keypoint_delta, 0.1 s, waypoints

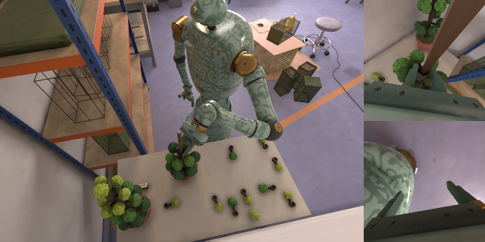R -5 1374 1135, 1 100 -1, -64 1 77, 110. L -35 731 335, -55 68 -48, -66 0 75, 31. Base. Camera 1715, -4 83 55, 100 5 0

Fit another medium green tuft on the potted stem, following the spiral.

R501500500498500500499500501 L516486505497499506502499498 B500500500
